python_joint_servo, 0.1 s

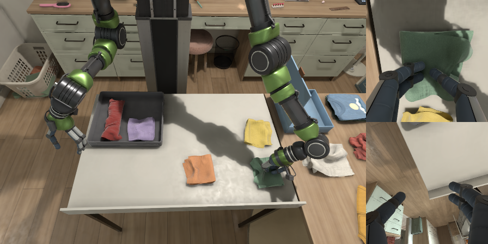R joints 11 -11 112 -36 -80 -81, 465 -350 162, 42 0 -91, 20 98 9, 77, tips 0 -48 145, 12 46 146, -12 46 146. L joints 34 33 32 33 -91 48, 520 448 26, 0 -1 -100, -1 -100 1, 8, tips 0 13 146, 12 -12 146, -12 -12 146. Torso joints 777. Base. Camera 828 35 868, -55 5 -83, 4 100 3
right.servo_j([0.200, -0.192, 1.952, -0.625, -1.401, -1.405])
right.gripper.move(0.077)
right.move_thumb(0.000, -0.048, 0.145)
right.move_index(0.012, 0.046, 0.146)
right.move_middle(-0.012, 0.046, 0.146)
left.servo_j([0.600, 0.578, 0.564, 0.567, -1.594, 0.845])
left.gripper.move(0.008)
left.move_thumb(0.000, 0.013, 0.146)
left.move_index(0.012, -0.012, 0.146)
left.move_middle(-0.012, -0.012, 0.146)
torso.move(0.777)
base.move(0.000, 0.000, 0.000)

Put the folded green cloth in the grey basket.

right.gripper.move(0.078)
right.move_index(0.012, 0.047, 0.146)
right.move_middle(-0.012, 0.047, 0.146)
left.servo_j([0.600, 0.629, 0.438, 0.568, -1.531, 0.805])
left.move_index(0.012, -0.012, 0.147)
left.move_middle(-0.012, -0.012, 0.147)
